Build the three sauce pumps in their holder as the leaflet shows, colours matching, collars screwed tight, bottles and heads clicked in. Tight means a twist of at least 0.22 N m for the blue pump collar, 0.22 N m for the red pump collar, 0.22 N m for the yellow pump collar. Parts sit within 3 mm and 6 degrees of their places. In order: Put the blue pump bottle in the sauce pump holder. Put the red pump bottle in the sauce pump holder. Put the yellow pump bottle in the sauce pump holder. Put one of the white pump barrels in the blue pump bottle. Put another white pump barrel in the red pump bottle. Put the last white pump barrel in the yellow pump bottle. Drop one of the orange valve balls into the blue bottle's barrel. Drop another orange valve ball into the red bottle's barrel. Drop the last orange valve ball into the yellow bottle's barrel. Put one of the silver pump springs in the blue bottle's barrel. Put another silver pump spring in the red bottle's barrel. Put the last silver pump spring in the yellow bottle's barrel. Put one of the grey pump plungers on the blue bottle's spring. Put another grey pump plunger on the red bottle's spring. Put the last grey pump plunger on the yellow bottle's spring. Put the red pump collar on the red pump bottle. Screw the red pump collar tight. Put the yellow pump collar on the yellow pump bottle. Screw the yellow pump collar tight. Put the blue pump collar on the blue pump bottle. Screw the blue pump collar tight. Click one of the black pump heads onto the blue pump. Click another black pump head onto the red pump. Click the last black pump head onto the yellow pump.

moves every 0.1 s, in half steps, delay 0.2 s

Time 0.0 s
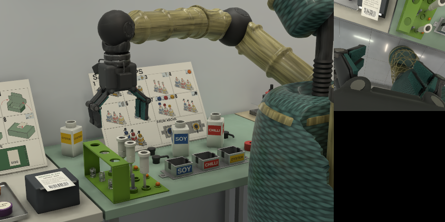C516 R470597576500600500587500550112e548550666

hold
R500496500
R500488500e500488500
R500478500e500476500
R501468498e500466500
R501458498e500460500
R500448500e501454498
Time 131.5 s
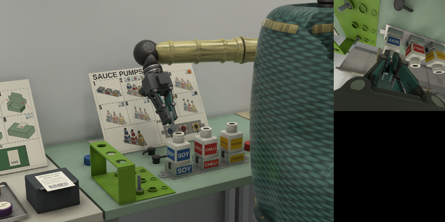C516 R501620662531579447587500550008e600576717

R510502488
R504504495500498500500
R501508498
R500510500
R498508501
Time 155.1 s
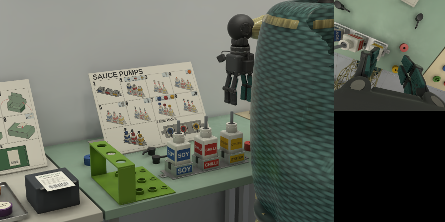C516 R559614692500600499580501560060e677562714

R528592533500492500500e535544485
R529588531502490501500e529542485
R526574526502492501500e522530488
R517560521502494501500e519520491
R512546516502496501500e510520493
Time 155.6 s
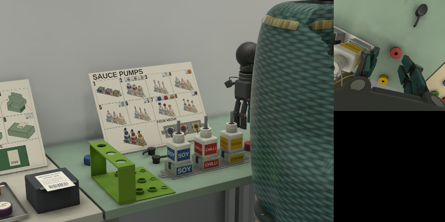C516 R568638702500600499573500568060e686572710

R510530509500496500500
R507516504
hold
R498500499
R498500499
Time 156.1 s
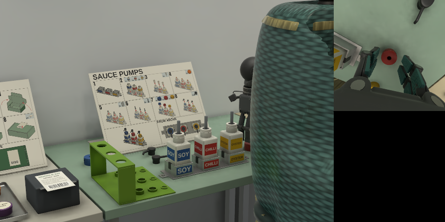C516 R571649706500600500571501571060e690576709

hold
hold
hold
R496514499
R496530499
R498534499
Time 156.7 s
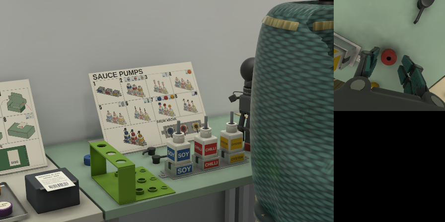C516 R571649706500600500571500571060e690576709

R500526500
R499516498
R499506498
hold
R501500498502500501460
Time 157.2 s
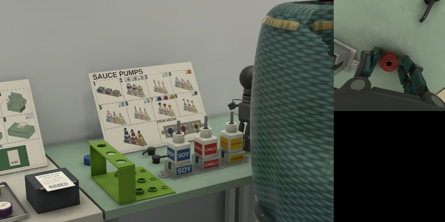C516 R571656706500600500571500571060e688578709

R500500500500500500460
R500498500500500500460
R498498499500500500460
R499500498500500500490
R500500500500500500490
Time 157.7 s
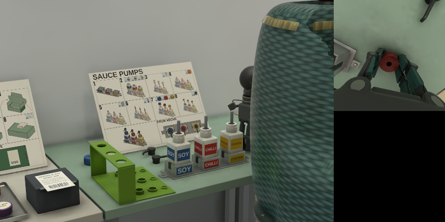C516 R571657705500600500571500571043e689578709

R500500500500500500490
hold
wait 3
R499480498
R493460494500498500500e498492501
R485436487500492500500
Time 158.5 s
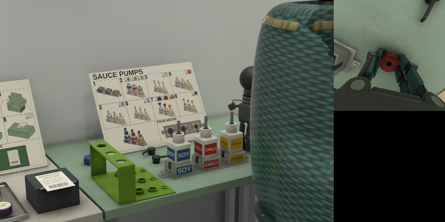C516 R571657705500600500571500571042e689578709

R475418478501488498500
R466406472501484498500
R462406466500482500500e464468517
R459406468500480500500e460468518
R460408466498480499500e455464518
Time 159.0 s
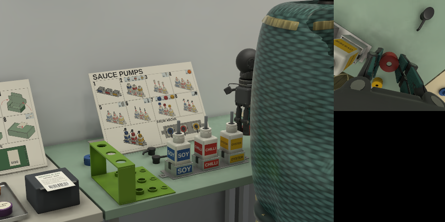C516 R566639701500600500564500577042e685571711

R458408465498480499500e449462517
R455414462500478500500
R447434454500474500500
R436456446500468500500
R426478439498464499500e401492519
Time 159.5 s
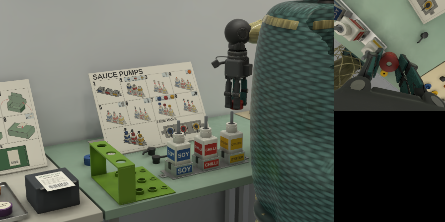C516 R555614692500600500548500588042e672561716

R420494431498462499500
R420504431500460500500
R425506435501462502500e398498506
R435512444499468502500e415512505
R448516456500474500500
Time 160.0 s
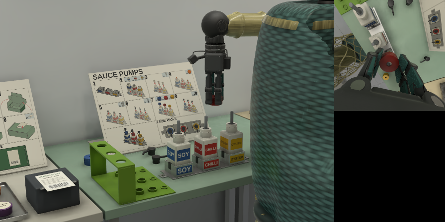C516 R535608675500600500516500599042e645557721

R461516468500480500500
R473514478499486502500
R487506488
R497502495500498500500
hold
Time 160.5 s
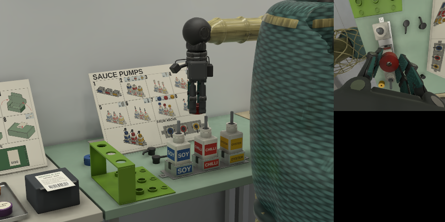C516 R522611665500600500493500600042e627559721

hold
hold
hold
hold
R515502500e516510501
R530504502
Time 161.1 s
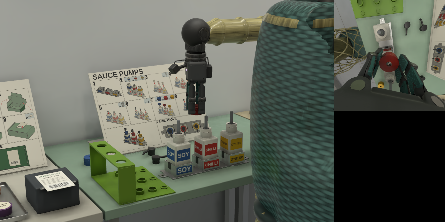C516 R521612664500600500492500600042e626559721

R536504504
R532500503
R517504499
R506506500
R502514501
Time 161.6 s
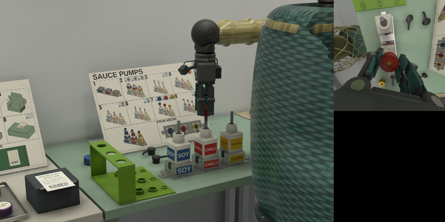C516 R529613664499600500492500600042e633560722

R500522500
R498524499
R498522499
R500520500
R501518498500500500506
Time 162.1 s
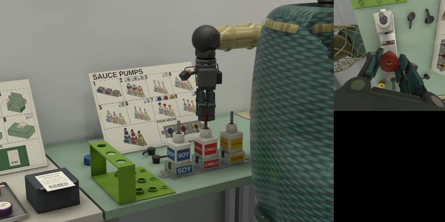C516 R529618665500600500492500600042e634562722

R501518498
R500518500
R499518502e502518501
R500516500e501518502
R498516499e502514501
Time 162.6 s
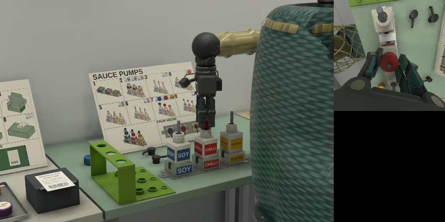C516 R529623665500600500492500600043e634565722

R498514499
R498512499
R501510498500500500510
hold
R500506500
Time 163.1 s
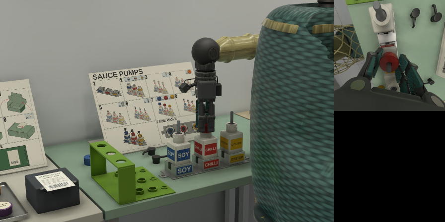C516 R529626665500600500492500600043e634568722

hold
hold
hold
R501498498
R502498499500500500487
hold
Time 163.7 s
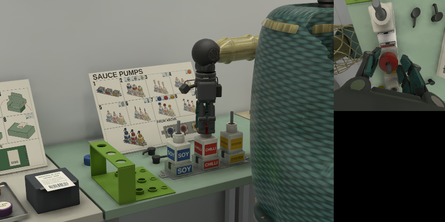C516 R529627665500600500492500600053e634569722

hold
hold
R500500500500506500500
R500500500500544500496
R500500500500582500500
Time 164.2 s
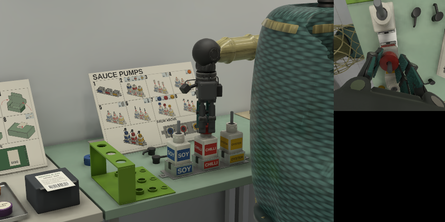C516 R529627664500600500492500600042e634569722

R498500499500598500500e498510499
R498500499500602500500
R498500499499602502500e500506500
R499500498502602501500
R499500498500602500500e498508499
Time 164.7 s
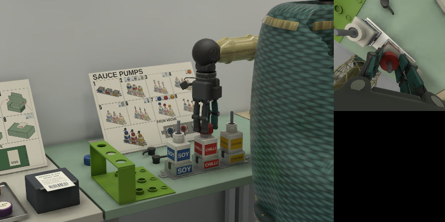C516 R529627665500600500566500575042e634569722

R499500498499602502500
R499500498499602502500e499506498
R499500498499602502500
R497500497499602502500e498504499
R496500499499602502500e500506500
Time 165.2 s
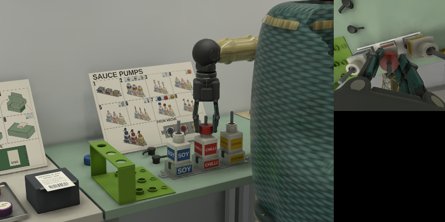C516 R530627665500600500599500488042e635570722

R496500499501602502500e500510500
R496500499501602502500
R496502499501602502500e502502501
R496502499501604502500e502504501
R496502499501602502500e502506501
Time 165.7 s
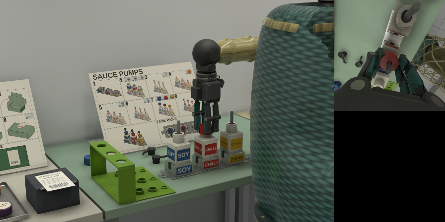C516 R530627665500600500554500416042e635571722

R496502499501602502500e500506500
R496502501502602501500e496510499
R496502501502602501500
R496502501502602501500e496506499
R496502501502602501500
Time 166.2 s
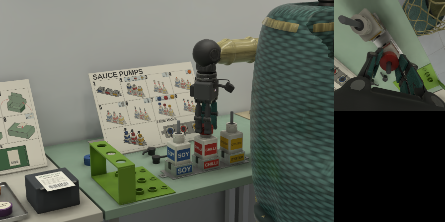C516 R530628664500600500452500412042e635573722

R496502501501602502500
R496502501502602501500e501506502
R498502501500602500500
R498502501499604502500e499510498
R498502501502602501500
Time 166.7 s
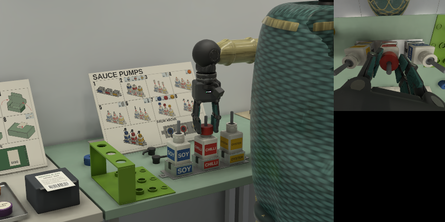C516 R530628664500600500401500490042e634574721

R498502501502596501500e498510499
R498502501499560502500
hold
R498502501502502501500
hold
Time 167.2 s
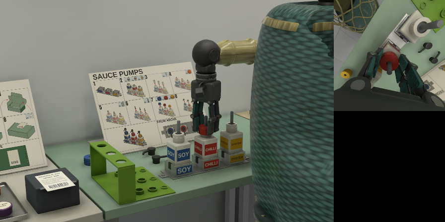C516 R529628664500600499420500560042e634576721

hold
R499502502501500502510
R500502500
hold
hold
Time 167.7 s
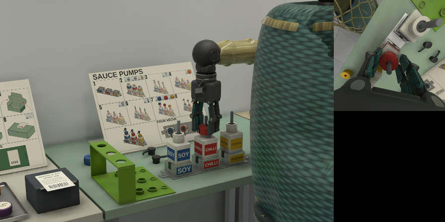C516 R529628665500600500421500561047e635576721

R499498498500492500500
R500498500501456498500
R500500500501418498500e499492502
R498500499500402500500
R498500499500398500500e500498500
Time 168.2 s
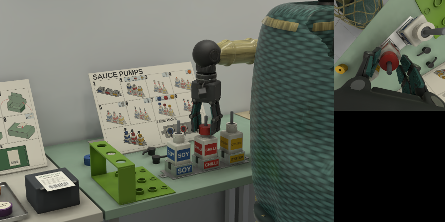C516 R529628664500600500409500541052e634575721

R500498500500398500500
R500500500501398498500e498500499
R500498500501398498500
R498500499500398500500
R498500499500398500500e500498500
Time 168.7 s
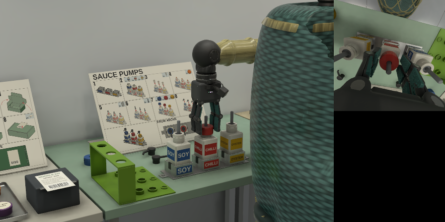C516 R529628664500600500414500448052e634574721

R500500500500398500500
R500500500500398500500e504494501
R500500500501398498500e498498499
R501500498501398498500
R500500500500398500500e500494500
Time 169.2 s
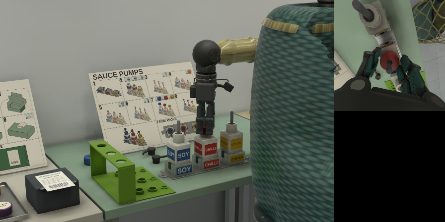C516 R529628665499600500494500400052e635572722

R500502500500398500500
R500498500500398500500e502496501
R498496499501398498500e496498499
R499500498501398498500
R498500499500398500500e498496499
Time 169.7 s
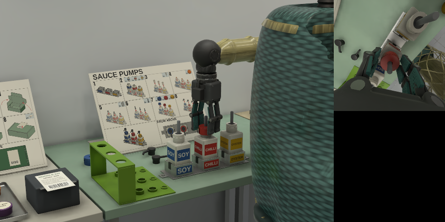C516 R529628665499600500580500439052e635571722

R500502500500406500500
R502498501500440500500
R500496500
hold
hold
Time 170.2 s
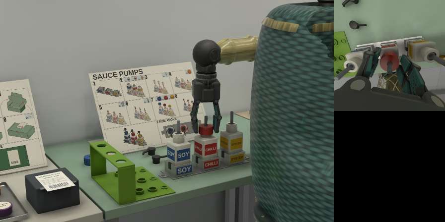C516 R529628665499600500599501510052e635570722

R500500500500500500487
hold
hold
hold
R498502499500524500500e498504499
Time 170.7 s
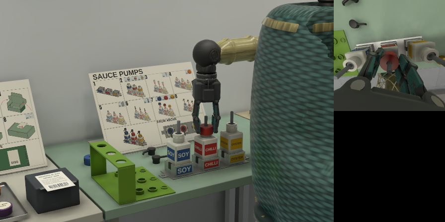C516 R530628665500600500599500510042e635570722

R498502499500566500497e496506499
R498502499500594500500e496510499
R496502499499602502500
R496502499499604502500e502504501
R496502499500602500500e496510499
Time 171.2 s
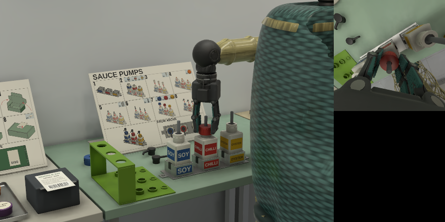C516 R530628665500600500592500460042e635571722

R496502499500604500500
R496502499499604502500e502504501
R496502499499604502500e504510501
R496502499501604502500
R496502499501604502500e502504501
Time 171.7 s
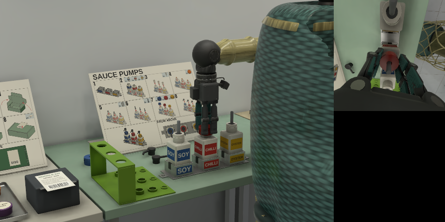C516 R530628664500600500528500404042e634572722

R496502499499604502500e499512498
R496502499499604502500
R496502499501604502500e500508500
R496502499500604500500
R498502499499604502500e499510498
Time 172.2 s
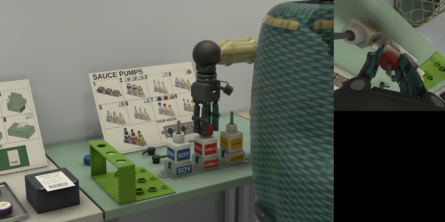C516 R530628664500600500429500429042e634573721

R498502499501604502500
R498502499499604502500e499510498
R498502499499602502500
R498502499499602502500e502508501
R498502499499580502500
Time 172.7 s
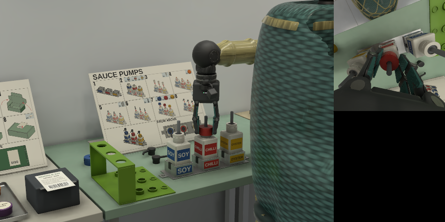C516 R530628664500600500402500519042e634575721

R498502499499538502500
hold
R498502499502500501500
hold
hold
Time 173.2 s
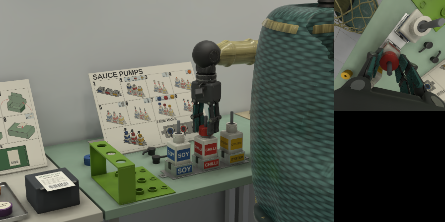C516 R530629664500600500421500561042e634576721

R498502499499498502511
R500502500
hold
hold
R501498498500478500500e497504497
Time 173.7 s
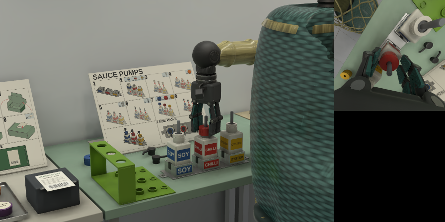C516 R529629664500600500420500561053e635576721

R500500500500438500500
R498502499500408500500e498498499
R500500500500400500500
R500498500500400500500e496494499
R500498500502400501500
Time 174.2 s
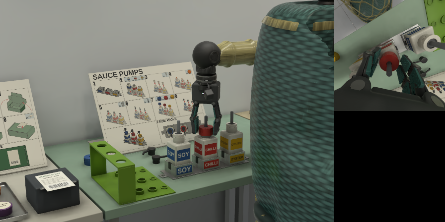C516 R529629664500600500401500514053e635576721

R499500498500400500500e496498499
R498498499501400498500
R500500500500400500500e500494500
R500500500500400500500
R500500500500400500500e502496501
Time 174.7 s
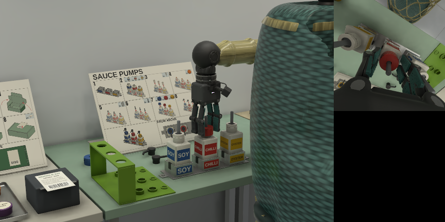C516 R529629664500600500431500428053e634574721

R498498499500400500500
R500500500501400498500e498500499
R500500500501400498500
R498500499500400500500e498498499
R498500499500400500500
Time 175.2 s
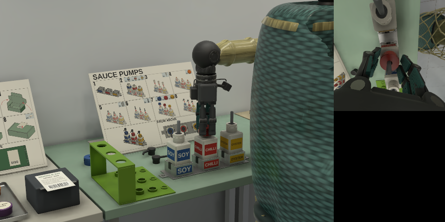C516 R529629665500600500519500402053e634572722

R500500500500400500500e502496501
R500500500500400500500
R500500500500400500500e502494501
R498498499500400500500e500496500
R501500498501422498500
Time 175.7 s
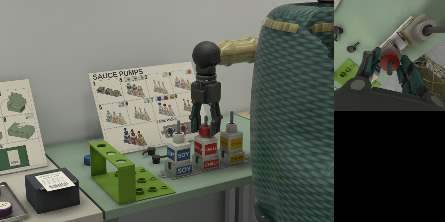C516 R529629665500600500591500459053e635571722

R500500500501462498500
hold
hold
R501498498500502500487
hold
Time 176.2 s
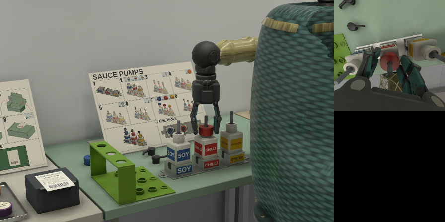C516 R529629665500600500600500503053e634570722

hold
R498500499499500502496
R498500499499506502500
R498502499500542500500e498510499
R498502499502580501500
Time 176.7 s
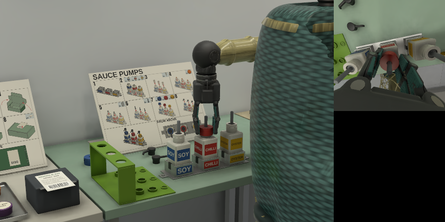C516 R530629664500600500600500502043e635570722

R498502499501596502500e502506501
R498502499499600502500
R498502499499600502500e502510499
R498502499501600502500
R498502499501600502500e499508498
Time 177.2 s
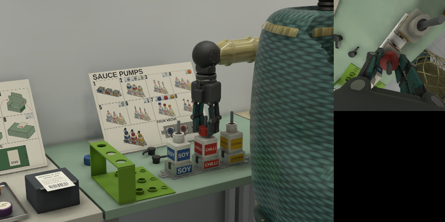C516 R530629664500600500579500439043e634571722

R498502499501600502500
R498502499501600502500e502506501
R498502499502600501500e498512499
R498502499500598500500
R498502499500598500500
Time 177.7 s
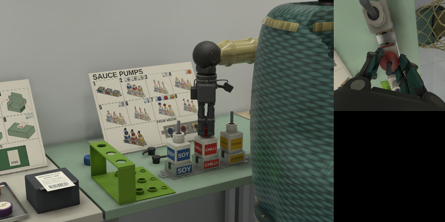C516 R530629664500600500486500401043e635572722

R498502499502600501500e496510499
R498502499500600500500
R498502499500600500500
R498502499500600500500e498508499
R498502499500600500500
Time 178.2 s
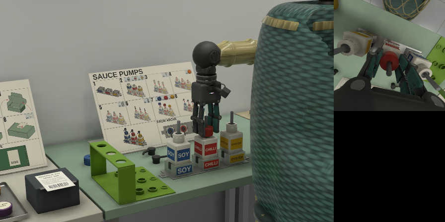C516 R530629664500600500412500453043e635575721

R499502498502600501500e498512499
R499502498502600501500
R498502499499588502500
R498502499499552502500
hold
